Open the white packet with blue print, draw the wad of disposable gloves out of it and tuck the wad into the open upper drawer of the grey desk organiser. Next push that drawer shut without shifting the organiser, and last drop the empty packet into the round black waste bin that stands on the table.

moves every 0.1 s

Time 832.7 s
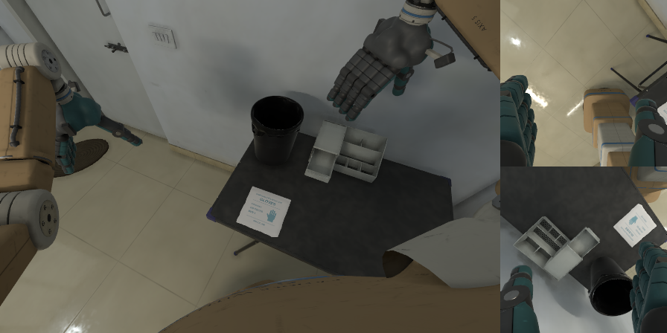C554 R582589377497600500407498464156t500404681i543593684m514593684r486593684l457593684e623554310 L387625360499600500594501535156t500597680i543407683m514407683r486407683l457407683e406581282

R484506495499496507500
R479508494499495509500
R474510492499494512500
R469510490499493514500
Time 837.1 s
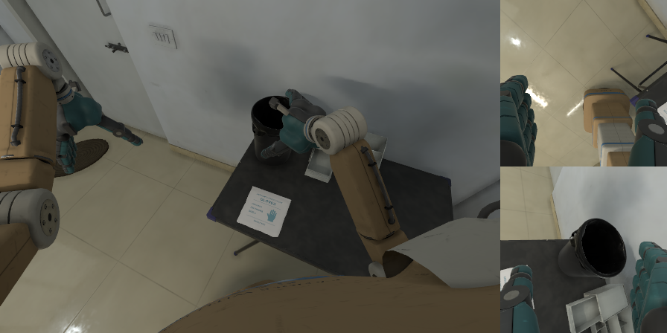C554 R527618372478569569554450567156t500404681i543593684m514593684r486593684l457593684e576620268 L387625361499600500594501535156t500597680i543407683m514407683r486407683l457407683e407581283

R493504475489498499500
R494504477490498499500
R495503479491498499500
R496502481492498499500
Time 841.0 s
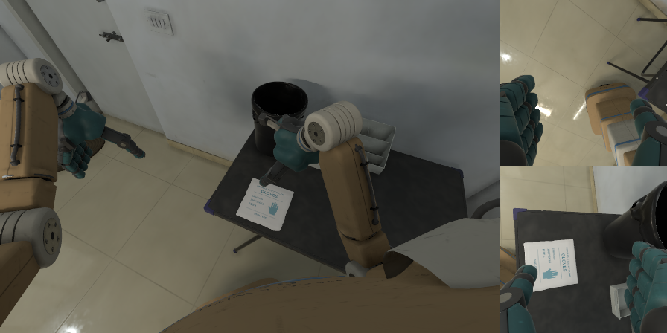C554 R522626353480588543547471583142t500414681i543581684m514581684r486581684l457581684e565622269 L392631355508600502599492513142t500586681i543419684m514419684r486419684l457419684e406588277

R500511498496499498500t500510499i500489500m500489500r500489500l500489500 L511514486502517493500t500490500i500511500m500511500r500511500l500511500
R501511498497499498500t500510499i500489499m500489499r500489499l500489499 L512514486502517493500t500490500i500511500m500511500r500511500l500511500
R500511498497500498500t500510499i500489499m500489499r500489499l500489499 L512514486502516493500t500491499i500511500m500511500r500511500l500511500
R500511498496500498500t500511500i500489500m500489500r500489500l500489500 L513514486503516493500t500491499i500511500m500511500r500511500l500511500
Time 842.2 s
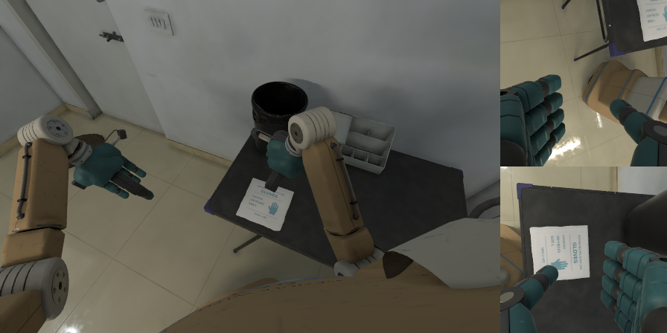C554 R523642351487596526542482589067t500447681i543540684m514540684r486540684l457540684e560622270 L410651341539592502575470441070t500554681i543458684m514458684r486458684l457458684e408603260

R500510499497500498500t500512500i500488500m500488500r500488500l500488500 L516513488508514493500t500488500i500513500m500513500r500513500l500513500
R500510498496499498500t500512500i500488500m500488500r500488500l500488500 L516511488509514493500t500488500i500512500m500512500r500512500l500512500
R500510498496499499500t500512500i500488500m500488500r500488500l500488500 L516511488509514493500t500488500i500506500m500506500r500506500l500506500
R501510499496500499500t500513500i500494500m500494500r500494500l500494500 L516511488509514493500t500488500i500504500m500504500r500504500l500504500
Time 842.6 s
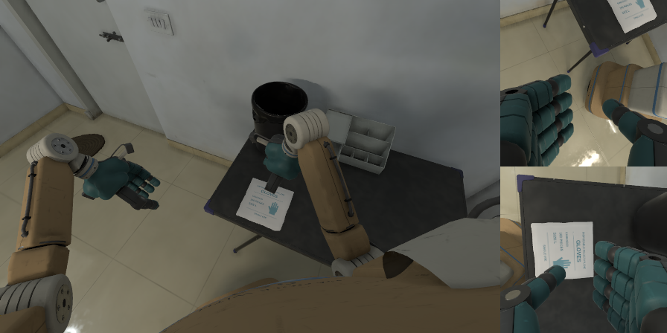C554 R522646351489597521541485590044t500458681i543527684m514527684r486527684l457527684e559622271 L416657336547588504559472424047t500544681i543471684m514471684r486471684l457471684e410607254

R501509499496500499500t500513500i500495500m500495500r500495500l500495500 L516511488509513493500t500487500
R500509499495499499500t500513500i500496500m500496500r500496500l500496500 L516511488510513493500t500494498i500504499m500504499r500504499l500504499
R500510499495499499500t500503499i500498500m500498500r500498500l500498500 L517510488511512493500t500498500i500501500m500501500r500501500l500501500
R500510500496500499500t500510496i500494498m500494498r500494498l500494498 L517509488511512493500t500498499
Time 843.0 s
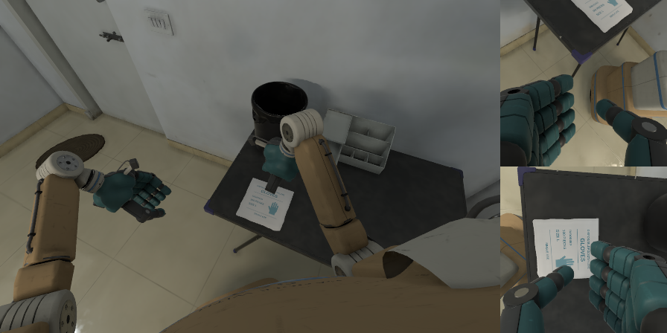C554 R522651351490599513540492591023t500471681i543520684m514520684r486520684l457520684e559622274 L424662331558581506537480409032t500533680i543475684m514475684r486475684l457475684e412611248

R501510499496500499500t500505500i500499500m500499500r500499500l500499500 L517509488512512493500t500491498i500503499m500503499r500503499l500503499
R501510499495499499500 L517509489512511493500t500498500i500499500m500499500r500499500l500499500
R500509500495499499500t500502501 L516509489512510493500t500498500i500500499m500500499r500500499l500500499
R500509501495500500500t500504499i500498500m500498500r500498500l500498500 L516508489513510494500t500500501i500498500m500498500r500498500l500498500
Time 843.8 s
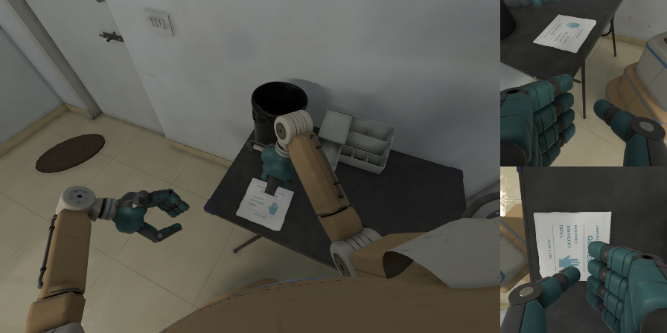C554 R522662351493600498539505592012t500480679i543518683m514518683r486518683l457518683e559620280 L438671322575564514505515401030t500529680i543474683m514474683r486474683l457474683e417617236

R500510500495500500500 L516507490515508495500
R500510500496500500500 L516506491516507495500
R500509500497500500500 L515507490516506496500
R500508499497499500500 L514506490517505496500
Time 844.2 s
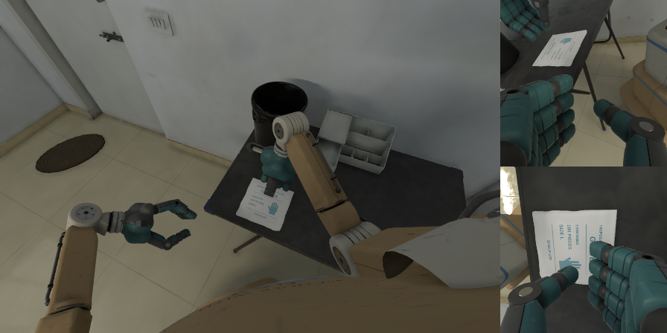C554 R522666351493599491539511591015t500478680i543519683m514519683r486519683l457519683e559619283 L444674319581556518497535406030t500529680i543474683m514474683r486474683l457474683e421619231

R500508499497499500500 L514506491517504496500
R500508499498500500500 L514506491517504497500
R500507499498500500500 L514505492518503497500
R500506499 L513506492518503498500
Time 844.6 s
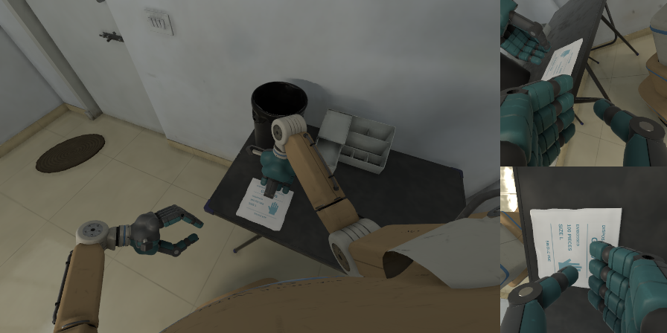C554 R522671351493599486539515591015t500478680i543519683m514519683r486519683l457519683e559619285 L451677315585545527493561421030t500529680i543474683m514474683r486474683l457474683e425621225

R500506500 L512506493517502499500
R500506499500500500500 L512506493517501499500
R500506499 L512506493518500500500
R500507499 L511506493518500500500
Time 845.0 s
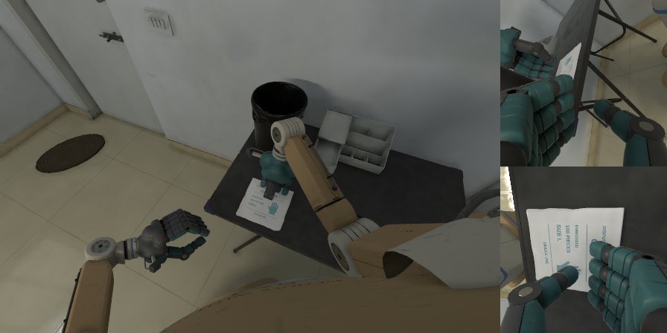C554 R522674351493599486538516591015t500478680i543519683m514519683r486519683l457519683e559619285 L457680313586535536492580440030t500529680i543474683m514474683r486474683l457474683e429622220

R500508499 L510506494518499501500
R500508499 L510507495518498502500
R500507499 L510507495517498503500
L509508496517497503500
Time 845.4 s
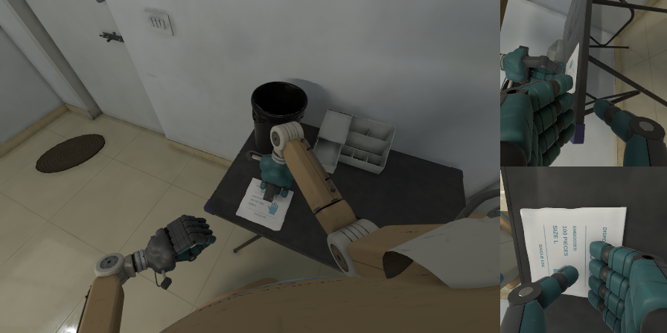C554 R522678351493599486538516591015t500478680i543519683m514519683r486519683l457519683e558619284 L461683311585526545491593464030t500529680i543474683m514474683r486474683l457474683e433623216

L509508497517496504500
L509509496517496504500
L508508496516496504500
L504505498510497503500
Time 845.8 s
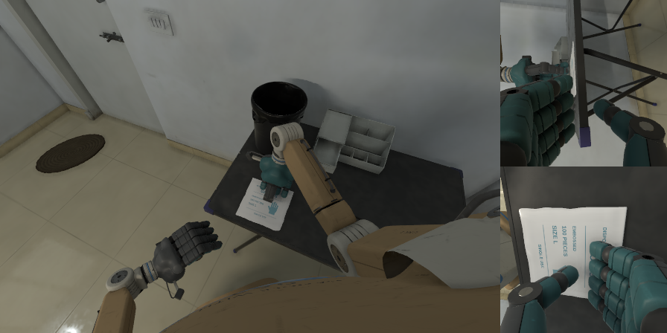C554 R522678351493599486538516591015t500478680i543519683m514519683r486519683l457519683e558619284 L464687310582519555487598485030t500529680i543474683m514474683r486474683l457474683e437623215

hold
hold
hold
R500499499
hold
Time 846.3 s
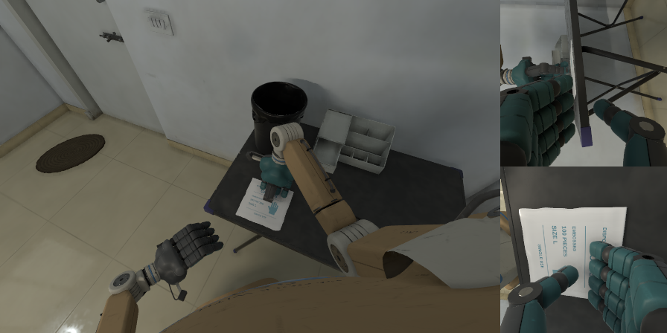C554 R522678351493599486538516591015t500478680i543519683m514519683r486519683l457519683e558619284 L465688310580517557486598490030t500529680i543474683m514474683r486474683l457474683e437623215

L501497498
hold
hold
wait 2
R500501499
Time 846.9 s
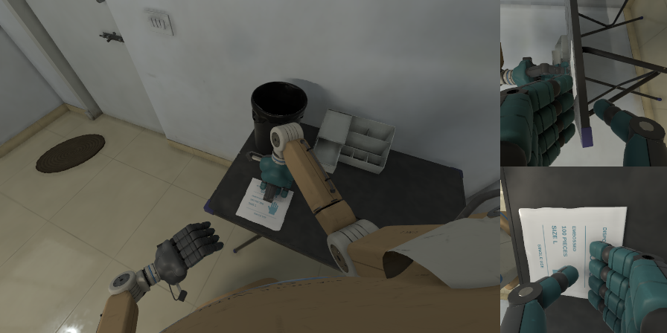C554 R522678351493599486538516591015t500478680i543519683m514519683r486519683l457519683e558619284 L465688310580518557486598490030t500529680i543474683m514474683r486474683l457474683e438623214

R500503499
R500504499
R500504500
R500504500
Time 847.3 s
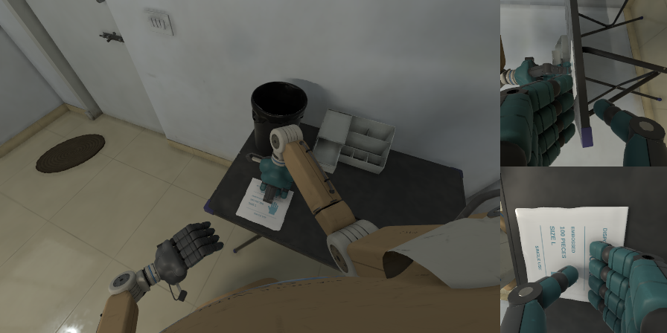C554 R522680352493599486538516591015t500478680i543519683m514519683r486519683l457519683e558619284 L465688310580517557486598490030t500529680i543474683m514474683r486474683l457474683e438623214

R500498499
hold
hold
hold
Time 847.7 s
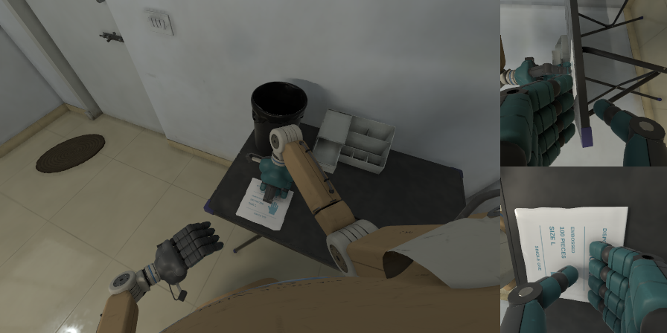C554 R522680352494599486538515591015t500478680i543519683m514519683r486519683l457519683e558619284 L465688310580517557486598490030t500529680i543474683m514474683r486474683l457474683e437623214

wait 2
R500499499
R494500496500502500500l500501500
R486500493500504500500
R482500490500505500500
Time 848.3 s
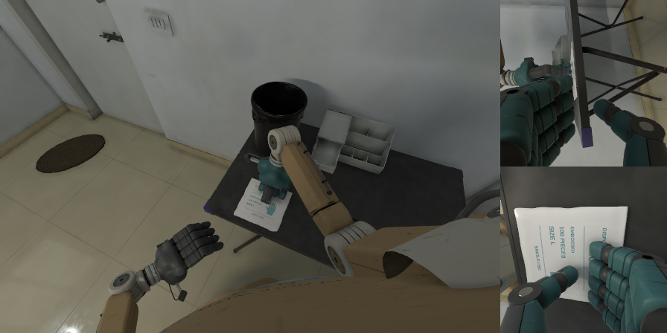C554 R520680351493599486541515590015t500478680i543519683m514519683r486519683l457519683e555619283 L465688310580518557485598490030t500529680i543474683m514474683r486474683l457474683e437623214

R481499490500506500500
R481498490499506500500
R482498490499505500500l500502500
R481499491500505501500l500502500
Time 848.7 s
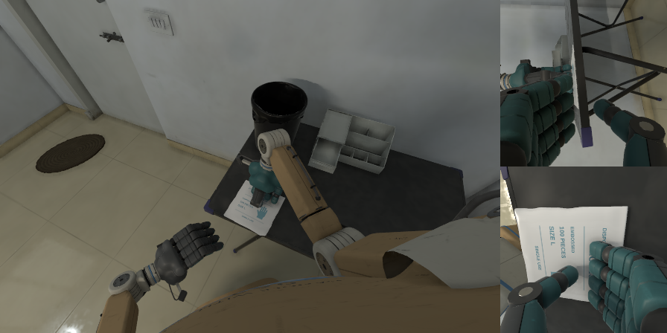C554 R512680347493599486548516586015t500478680i543519683m514519683r486519683l457519683e549620280 L465688310580517557486598490030t500529680i543474683m514474683r486474683l457474683e438623214

R481499491500505501500l500501500
R482499491500505500500
R483499490500505500500
R483499490500506500500
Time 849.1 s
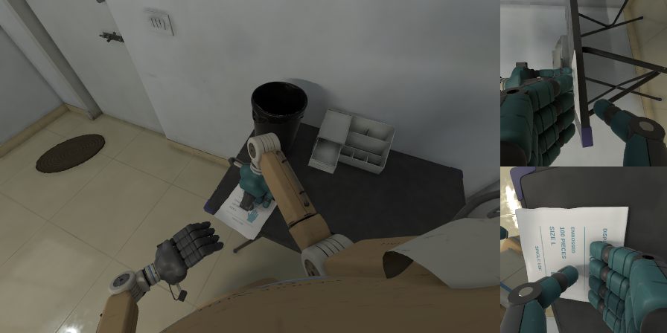C554 R505681344492599487554515583015t500478680i543519683m514519683r486519683l457519683e542620276 L465688310580517557486598490030t500529680i543474683m514474683r486474683l457474683e438623214

R483499491500506500500
R488499494
hold
R500499499
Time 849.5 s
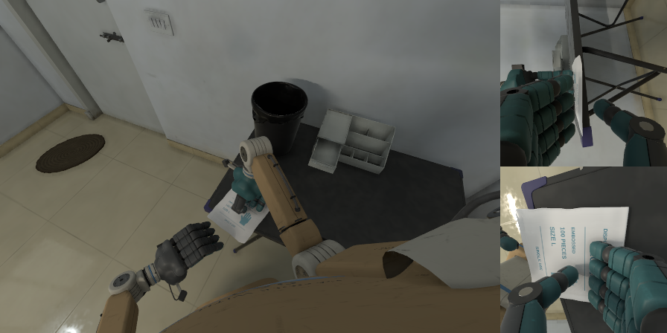C554 R499681341492599487559515579015t500478680i543519683m514519683r486519683l457519683e538620274 L465688310580517557486598490030t500529680i543474683m514474683r486474683l457474683e438623214

hold
hold
L508500506t500497500i500503500m500503500r500503500l500503500
R501498499 L515501513t500495499i500501500m500501500r500501500l500501500
R501497500l500501500 L518500516t500498500
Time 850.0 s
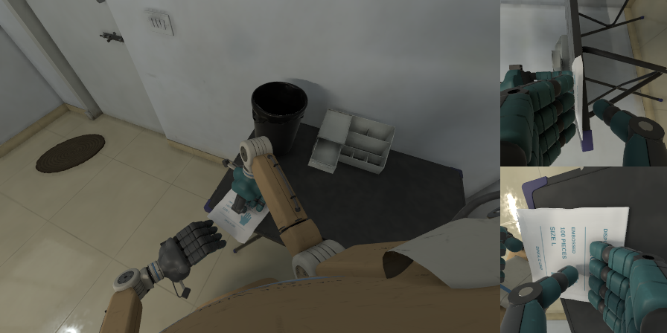C554 R499681341491599487559515579015t500478680i543519683m514519683r486519683l457519683e538620274 L467688312580517557486599490028t500528680i543475683m514475683r486475683l457475683e439623217

R502496501500501501500 L517500514t500496499i500501500m500501500r500501500l500501500
R504494501501502501500l500500501 L515500510t500489496i500505499m500505499r500505499l500505499
R507491502502502500500l500500501 L513500509t500496500i500504500m500504500r500504500l500504500
R509487504503503500500l500500501 L511499508t500497501i500504501m500504501r500504501l500504501
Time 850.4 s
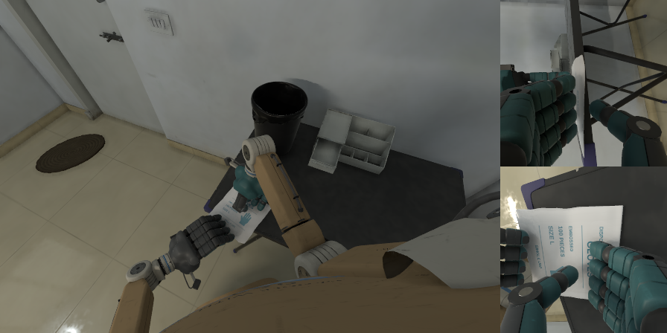C554 R500679342490599489561515578016t500478680i543519684m514519684r486519684l457519684e539620273 L474689318580517557486598490017t500521678i543479683m514479683r486479683l457479683e442623222

R511484507503505501500t500496500i500503500m500503500r500503500l500503500 L510499507t500499502i500503501m500503501r500503501l500503501
R515483509503506501500t500491501i500509500m500509500r500509500l500509500 L507499503t500498501i500504500m500504500r500504500l500504500
R518484510504507500500t500486500i500514500m500514500r500514500l500514500 Lt500496501i500505500m500505500r500505500l500505500
R520486511504509500500t500482500i500517500m500517500r500517500l500517500 L500498499t500496500i500505500m500505500r500505500l500505500
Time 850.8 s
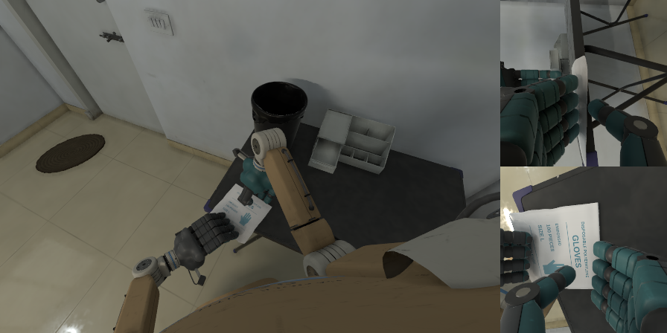C554 R506672346489599495567511573029t500472680i543527684m514527684r486527684l457527684e544621273 L477689320580517557486599490012t500520680i543482683m514482683r486482683l457482683e443623223

R521488511504510500500t500480500i500518500m500518500r500518500l500518500 Lt500495500i500505500m500505500r500505500l500505500
R521489512504510500500t500483500i500514500m500514500r500514500l500514500 Lt500495500i500506500m500506500r500506500l500500499
R521489513504510499500 Lt500495500i500506500m500506500r500506500l500499500
R521490513505510499500 Lt500495500i500506499m500506499r500506499
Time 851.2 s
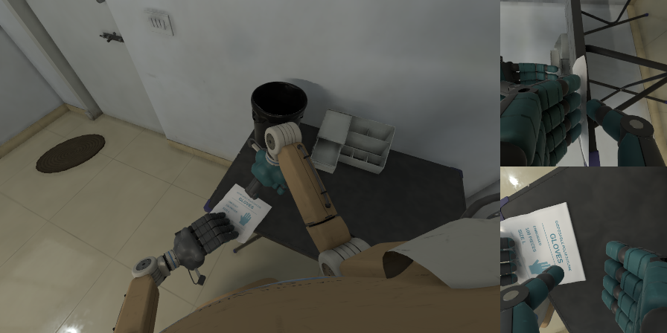C554 R515668352489599503578506563065t500454680i543544684m514544684r486544684l457544684e553621276 L477689321580517557486599491004t500516680i543485684m514486684r486486684l457485684e443623224

R521490513505510500500 Lt500495500i500507499m500507499r500507499
R521490512504510500500 Lt500495500i500507499m500507499r500507499l500498499
R521489512505510499500 Lt500495500
R521490512505510499500 Lt500494500i500507499m500507499r500507499
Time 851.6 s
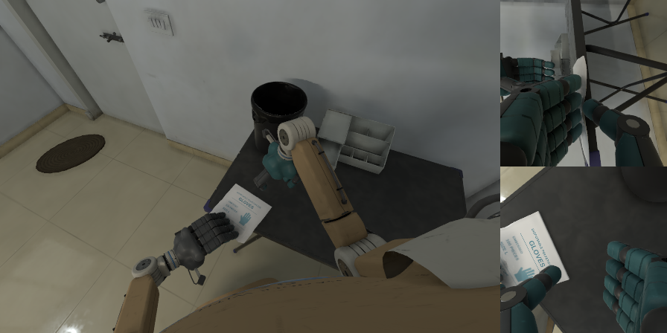C554 R524664358491599512586502550069t500451680i543546684m514546684r486546684l457546684e562621277 L477688321580517557485599492000t500512681i543487685m514487685r486487685l457487685e443623224

R520490511504509499500 Li500508499m500508499r500508499
R512493507503506500500 Lt500499499
Lr500504499
Li500509498m500509498
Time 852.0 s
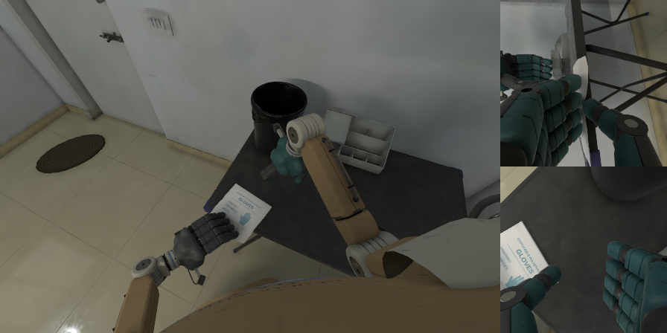C554 R530661361493598517591500542069t500451680i543546684m514546684r486546684l457546684e567620278 L477688321580517557485599492000t500512681i543487685m514487685r486487685l457487685e443623223

hold
hold
R500498499 L500501499
L500499499
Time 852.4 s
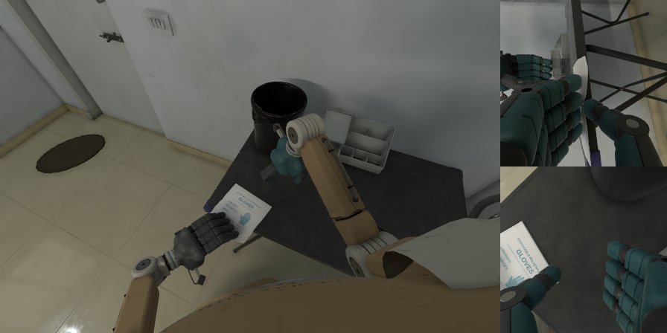C554 R530661361493598517591499542069t500451680i543546684m514546684r486546684l457546684e567620278 L477688321580517557485599492000t500512681i543487685m514487685r486487685l457487685e443623223

L500498499
L500497499i500504499
L500496498r500502499
L500496498i500503499
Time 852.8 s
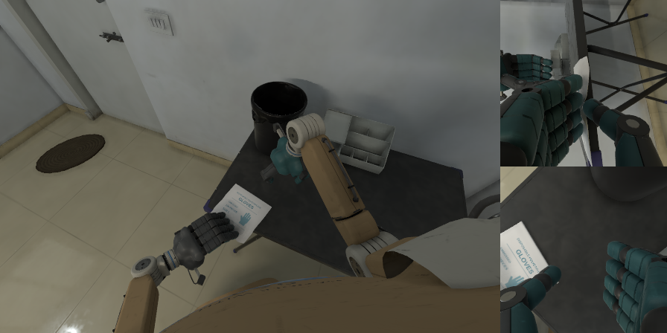C554 R530661361493598517591499542069t500451680i543546684m514546684r486546684l457546684e567620278 L477687320580518557485598490000t500513681i543488685m514488685r486488685l457488684e444623222

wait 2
L499498499
Lm500502499r500502499l500499499
Lt500488494i500507497m500507497r500507497l500507497
Lt500478489i500511496m500511496r500511496l500511496
Lt500473484i500513494m500513494r500513494l500513494
Lt500473485
L499497499
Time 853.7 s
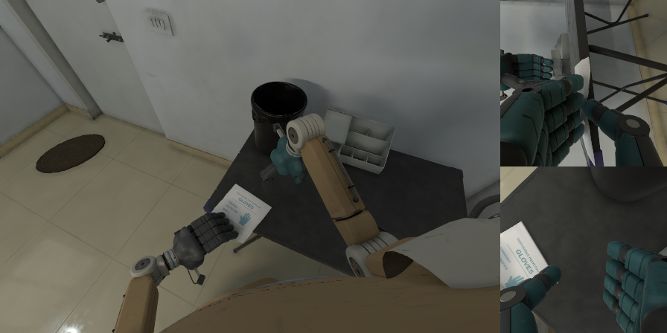C554 R530661361493598517591499542069t500451680i543546684m514546684r486546684l457546684e567620278 L477687320580517557486598490000t500512680i543490684m514490684r486490684l457490684e444623222

L498488499
L497478499
L497479499
L498485500499500499500
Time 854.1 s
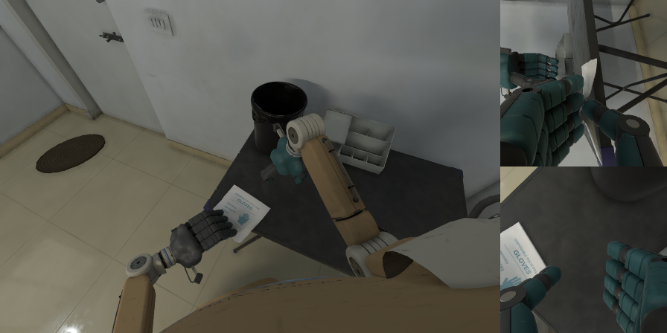C554 R530661361493598517591499542069t500451680i543546684m514546684r486546684l457546684e567620278 L476681320580518557485598490000t500512680i543490684m514490684r486490684l457490683e446623218

L499490500499500498500
L499491500498500498500
L498490500497499497500
L498490500496499496500
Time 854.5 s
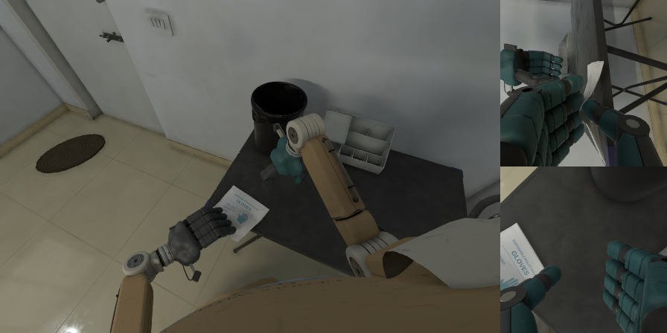C554 R530661361493598517591499542069t500451680i543546684m514546684r486546684l457546684e567620278 L476677321580518557488598486000t500511680i543490684m514490684r486490684l457490683e447623216

L499490500494499495500
L499490500493499495500
L499490500492499494500
L498490500492498494500
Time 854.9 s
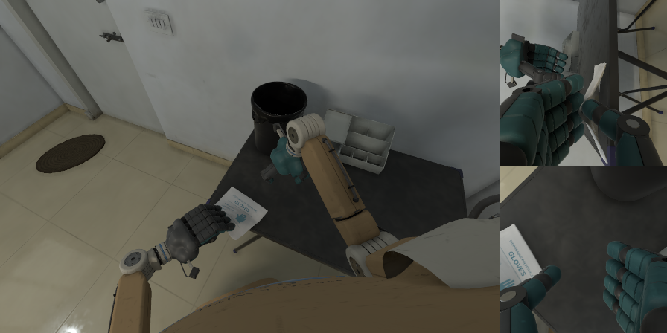C554 R530661361493598517591499542069t500451680i543546684m514546684r486546684l457546684e567620278 L475673322581518556496597475000t500511680i543490683m514490684r486490684l457490683e447623215

L498489500491498493500
L499489500489498492500
L498489501488498491500
L498489501487498491500
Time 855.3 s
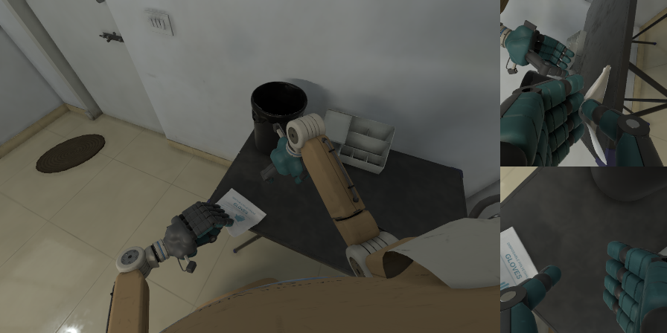C554 R530661361493598517591499542069t500451680i543546684m514546684r486546684l457546684e567620278 L475669322581518556507591460000t500511680i543490683m514490684r486490684l457490683e448623215

L498489501486498490500
L498488501485498489500
L498489501486498490500
L499490500487498491500
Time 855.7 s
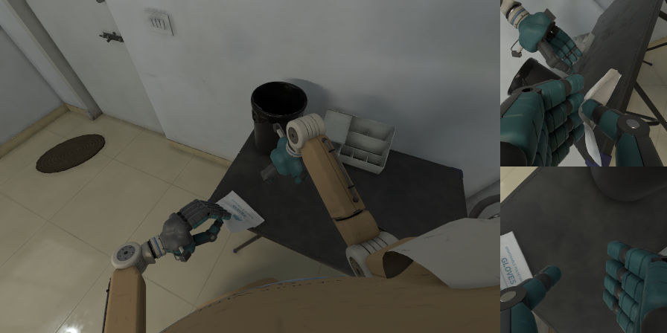C554 R530661361493598517591499542069t500451680i543546684m514546684r486546684l457546684e567620278 L474665323582519555522578441000t500511680i543490683m514490684r486490684l457490683e448623215

L499491500488497491500
L499492500489498492500
L499492500490498493500
L498492501491498493500
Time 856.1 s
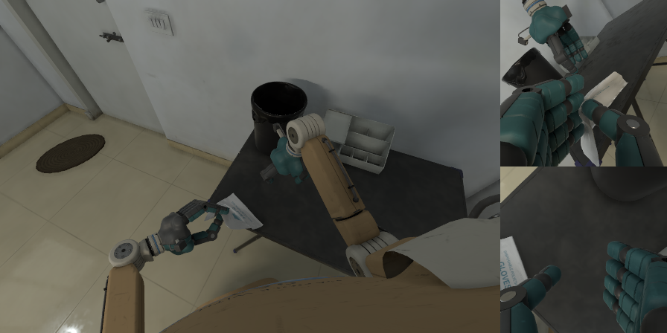C554 R530661361493598517591499542069t500451680i543546684m514546684r486546684l457546684e567620278 L474662324582519555532563430000t500511680i543490683m514490684r486490684l457490683e448623214

L499493500491498493500
L499493500490499493500
L499493500490499493500
L499493500490498494500
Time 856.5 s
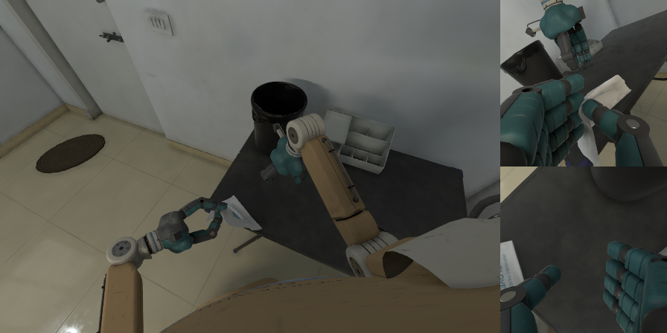C554 R530661361493598517591499542069t500451680i543546684m514546684r486546684l457546684e567620278 L473660324582518554540548422000t500511680i543490683m514490684r486490684l457490683e447623215

L499494500491498494500
L499494500491498493500
L499493500490498493500
L499493500490498493500
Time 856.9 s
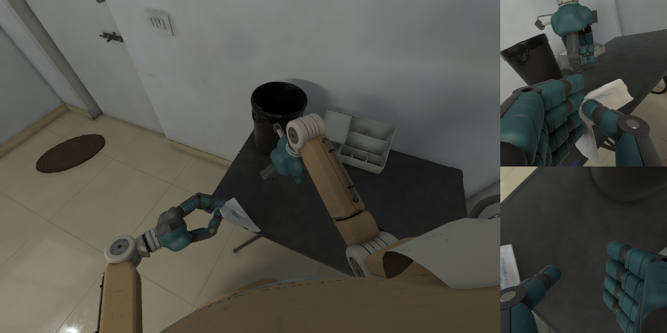C554 R530661361493598517591499542069t500451680i543546684m514546684r486546684l457546684e567620278 L473658325582518554547532418000t500511680i543490683m514490684r486490684l457490683e448623215

L499494500490499493500
L499495500490499493500
L499495500490498493500
L499494499490498493500
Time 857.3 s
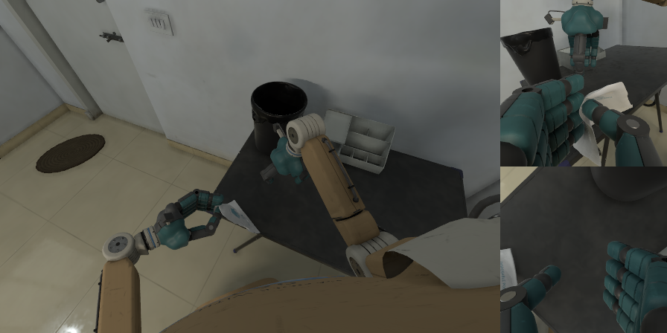C554 R530661361493598517591499542069t500451680i543546684m514546684r486546684l457546684e567620278 L473656325583518553551514415000t500511680i543490683m514490684r486490684l457490683e447623215

L499494499490498493500
L499495500490498493500
L499495500490498493500
L499495500490498493500
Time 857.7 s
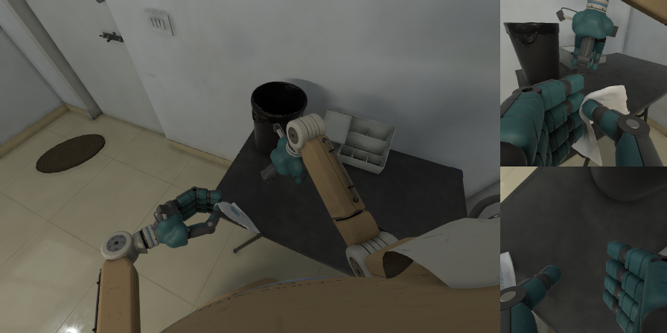C554 R530661361493598517591499542069t500451680i543546684m514546684r486546684l457546684e567620278 L473654326583518553554495416000t500511680i543490683m514490684r486490684l457490683e447623216

L499495500490498493500
L499495500490498493500
L499495500490498493500
L500496500490498493500
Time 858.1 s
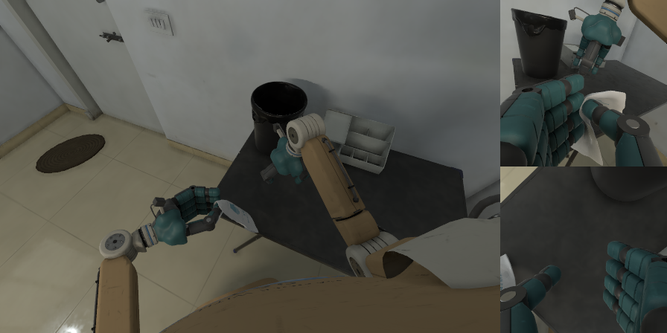C554 R530661361493598517591499542069t500451680i543546684m514546684r486546684l457546684e567620278 L472653326583518553556477420000t500511680i543490683m514490684r486490684l457490683e447623216

L500496499490498493500
L499496499489498493500
L499496500489498493500
L499496500490498493500
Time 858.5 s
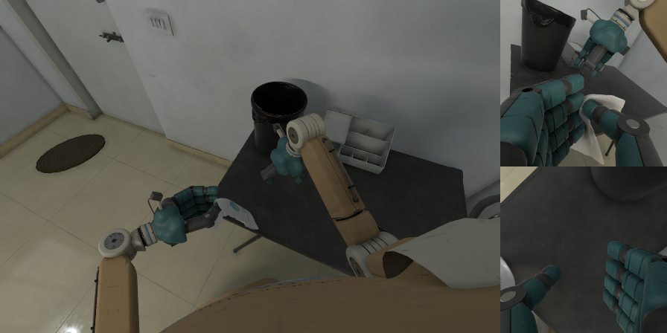C554 R530661361493598517591499542069t500451680i543546684m514546684r486546684l457546684e567620278 L472652326583518553555458428000t500511680i543490684m514490684r486490684l457490683e447623216

L500496500490498493500
L500496500489498493500
L500496500489498493500
L499497500489497493500
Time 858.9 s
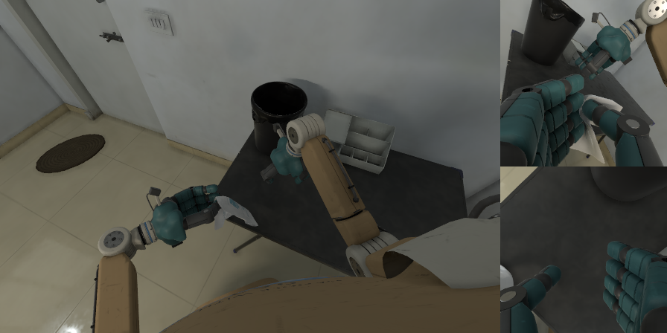C554 R530661361493598517591499542069t500451680i543546684m514546684r486546684l457546684e567620278 L472651327583518552552441438000t500511680i543490684m514490684r486490684l457490683e447623216

L499497500490497493500
L499497499490498493500
L500497499489498493500
L500497500489498493500
